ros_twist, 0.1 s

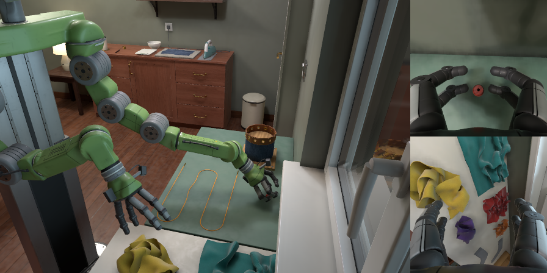R 559 -81 1028, 57 0 -82, 82 0 57, 126, tips 18 -74 147, 18 74 147, -18 74 147, -18 -74 147. L 738 456 836, 71 23 -67, 31 -95 0, 36, tips 18 26 131, 18 -26 131, -18 -26 130, -18 26 130. Base. Camera 1019 -508 1638, -47 74 -49, 85 53 0

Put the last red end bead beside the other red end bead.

right_twist: {linear: {x: 0.000, y: 0.000, z: 0.000}, angular: {x: 0.00, y: 0.00, z: 0.00}}
right_gripper: {position: 0.126}
right_thumb: {thumb_x: 0.000, thumb_y: 0.000, thumb_z: 0.000}
right_index: {index_x: 0.000, index_y: 0.000, index_z: 0.000}
right_middle: {middle_x: 0.000, middle_y: 0.000, middle_z: 0.000}
right_ring: {ring_x: 0.000, ring_y: 0.000, ring_z: 0.000}
left_twist: {linear: {x: 0.001, y: 0.000, z: -0.050}, angular: {x: 0.00, y: 0.00, z: 0.00}}
left_gripper: {position: 0.036}
left_thumb: {thumb_x: 0.000, thumb_y: 0.000, thumb_z: 0.000}
left_index: {index_x: 0.000, index_y: 0.000, index_z: 0.000}
left_middle: {middle_x: 0.000, middle_y: 0.000, middle_z: 0.000}
left_ring: {ring_x: 0.000, ring_y: 0.000, ring_z: 0.000}
cmd_vel: {linear: {x: 0.000, y: 0.000}, angular: {z: 0.00}}
